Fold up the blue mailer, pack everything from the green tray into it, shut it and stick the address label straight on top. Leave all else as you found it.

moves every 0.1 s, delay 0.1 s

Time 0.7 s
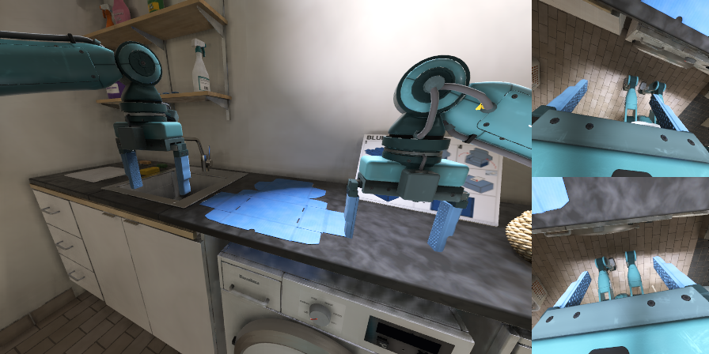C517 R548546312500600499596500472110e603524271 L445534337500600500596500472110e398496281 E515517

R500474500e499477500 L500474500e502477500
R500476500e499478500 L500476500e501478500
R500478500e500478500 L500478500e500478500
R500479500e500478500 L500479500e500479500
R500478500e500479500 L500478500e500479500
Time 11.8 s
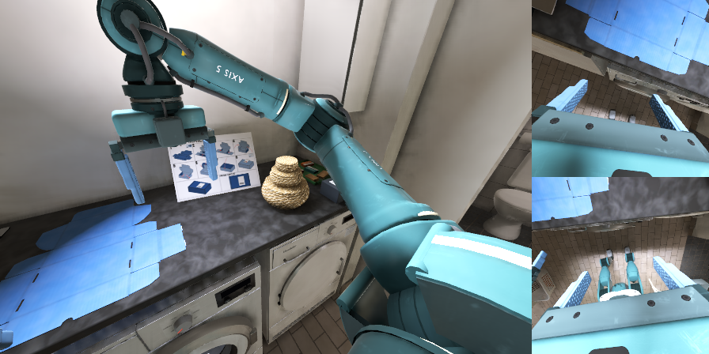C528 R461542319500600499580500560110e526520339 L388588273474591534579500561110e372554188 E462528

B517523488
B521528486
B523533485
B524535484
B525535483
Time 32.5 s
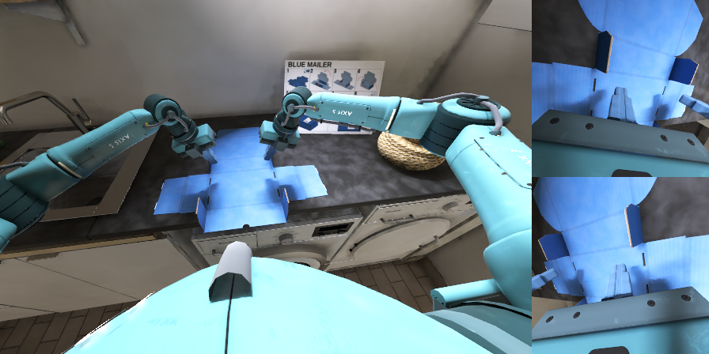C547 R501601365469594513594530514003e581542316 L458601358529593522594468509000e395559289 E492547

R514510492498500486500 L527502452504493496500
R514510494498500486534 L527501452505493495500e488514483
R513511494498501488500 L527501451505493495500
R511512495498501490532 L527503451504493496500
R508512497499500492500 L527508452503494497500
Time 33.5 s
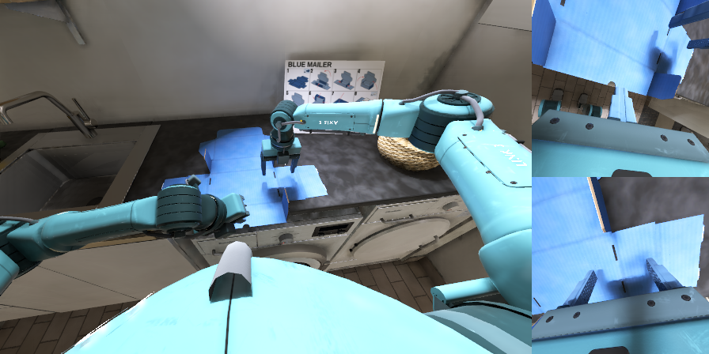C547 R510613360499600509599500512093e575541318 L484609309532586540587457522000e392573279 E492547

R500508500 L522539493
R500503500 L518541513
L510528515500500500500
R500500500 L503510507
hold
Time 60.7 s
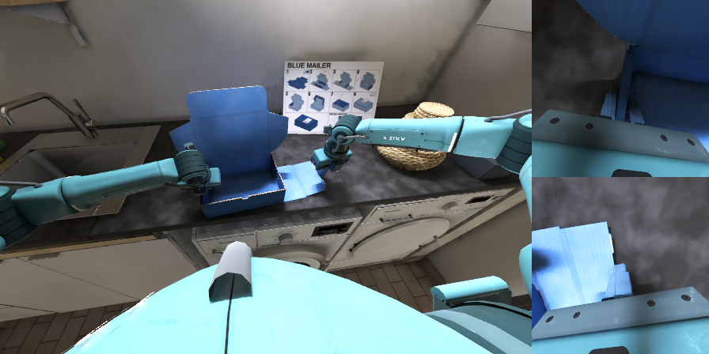C547 R550619363496597523596497528000e604540303 L448619349483588545598510518014e392561287 E492547

R491495498502511514500e513502488
R491496498498510516500
R490497497496507518500
R489498497494505519500
R487500497493503519500
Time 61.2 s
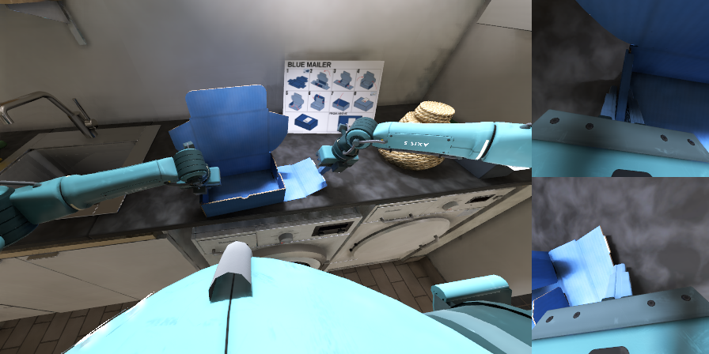C547 R549615363479593530598518511000e611540296 L448618348483588545598510518014e392561287 E492547

R485500496492502519500
R483501496493500519500
R480502495493499519500
R481502498495499514500
R483501499497499509500
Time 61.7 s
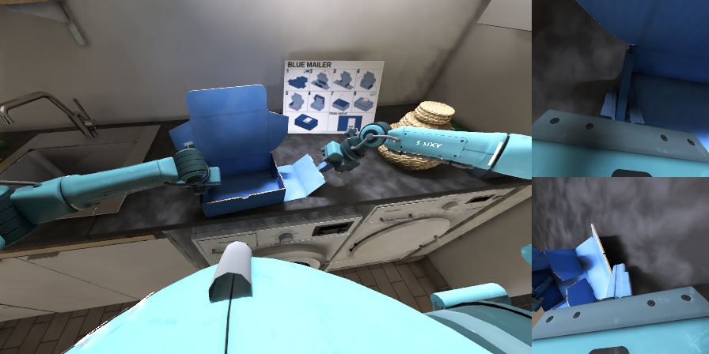C547 R544613361451584522587550504000e615545292 L448618349483588545598510518014e392561287 E492547

R488501500499499505500
R493503500
hold
R496505501
R495503501
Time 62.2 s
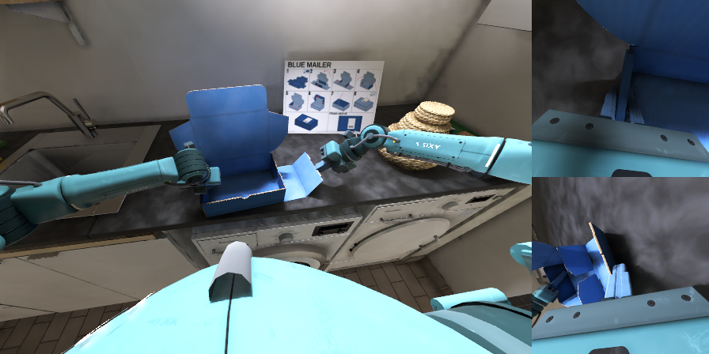C547 R540612360443580521582557503000e615546292 L448618349483588545598510518014e392561287 E492547

R487493499
R478482497
R472476495500499498500
R469476494501499496514
R470480494503498492509e488482515
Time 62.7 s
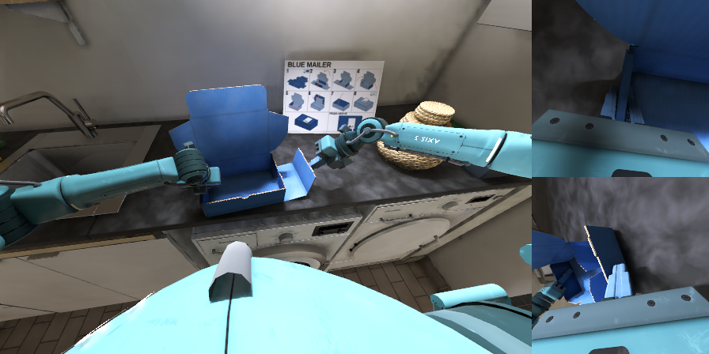C547 R534606359444580521583556504000e613544294 L448618349483588545598510518014e392561287 E492547

R470484494505496489521
R472488494506495486500
R474493494506495485525
R477498496506496485500
R479502497505495485517
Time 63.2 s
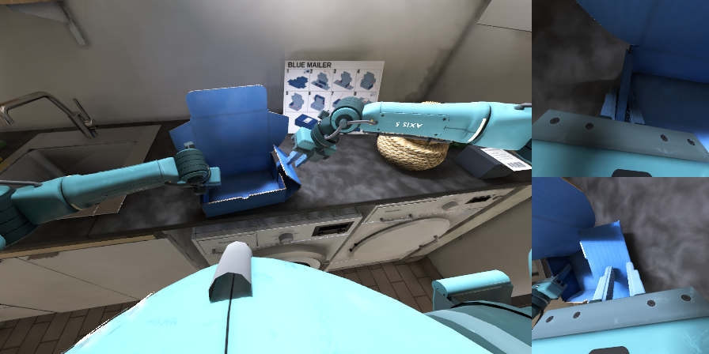C547 R519597355460588525592538513027e604535303 L448618349483588545598510518014e392561287 E492547

R480506498505495484500
R480510500506495483514
R481515502507497484500
R483520505507499486492
R489524508506500492500
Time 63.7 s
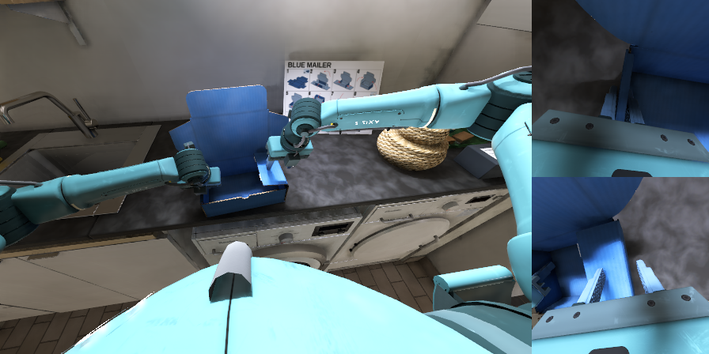C547 R509599354484593533597509523056e587530314 L448618349483588545598510518014e393561287 E492547

R494525511506501498488
R497524516508501501500
R497524519508500502500e494510503
R497526517506500502500e493513503
R498526511504500501483
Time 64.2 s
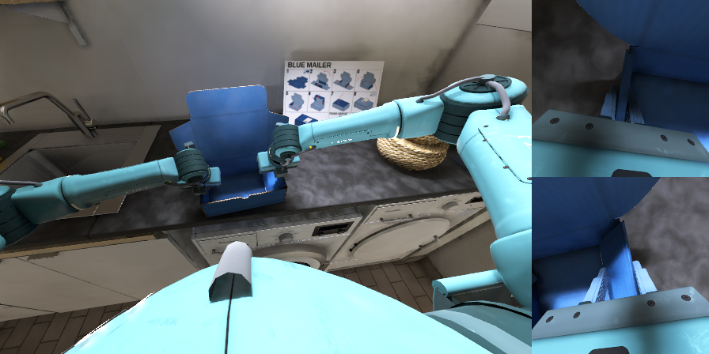C547 R505610359489588546597500523043e579535318 L448619349483588545598510518014e392561287 E492547

R503519507
R504509505500500500490
R506507504499500500490
R508507505499500501490
R506507504499499501490
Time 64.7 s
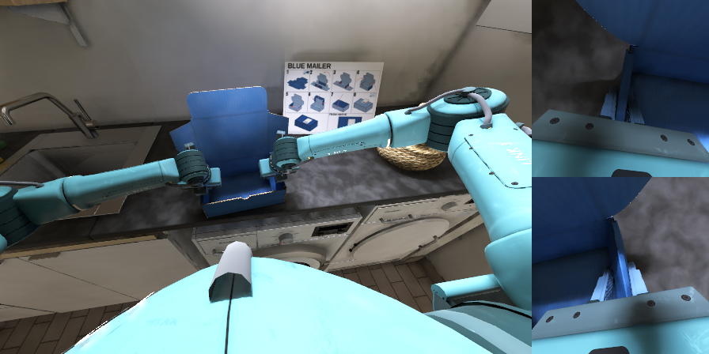C547 R506616362490586549597499522025e579539318 L448619349483588545598510518014e393561287 E492547

R505506504500500500490
R503506504500500500491
R502506503500500500492
R501506503499499501493
R501505503499499501494
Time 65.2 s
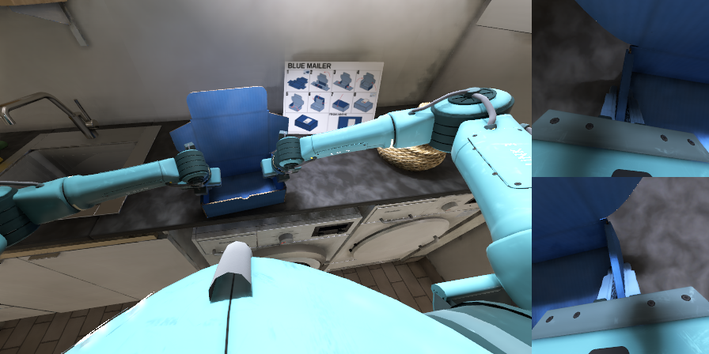C547 R508617362490586549598499522013e580539318 L448619349483588545598510518014e393561287 E492547

R502504503500499501494
R503502503500499500495
R504500504500500500495
R505499504500500501495
R504503504
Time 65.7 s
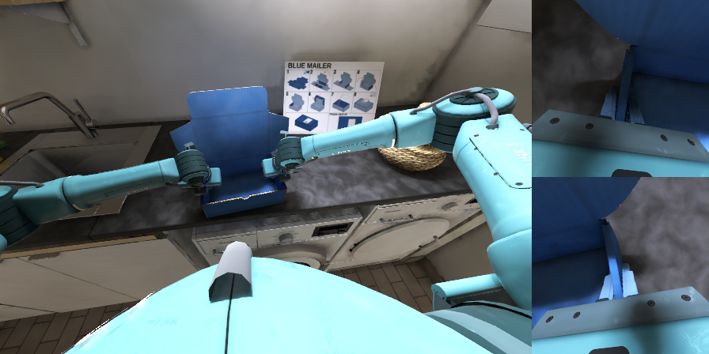C547 R508617362490587549597499522009e581539317 L448619349483588545598510518014e393561287 E492547

R502508504
R500513503
R499518503
hold
hold
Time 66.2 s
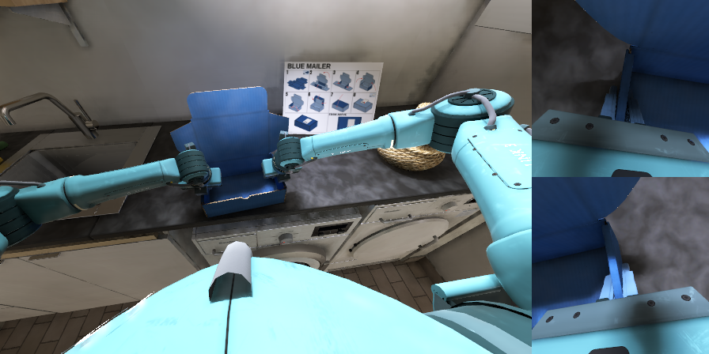C547 R508617363490586549598499522009e580539318 L448619349483588545598510518014e393561288 E492547

hold
hold
R502516503500499495500
R504514504502499489500
R504515504502500489500
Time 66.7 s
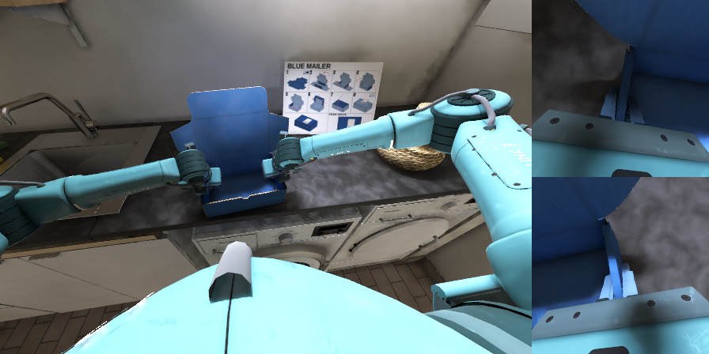C547 R508617363491586550597498522009e580539318 L448619349483588545598510518014e393561288 E492547

R504516504501501491515
R504518503
R504520503
R503520504501501496493
R502522504501501497500
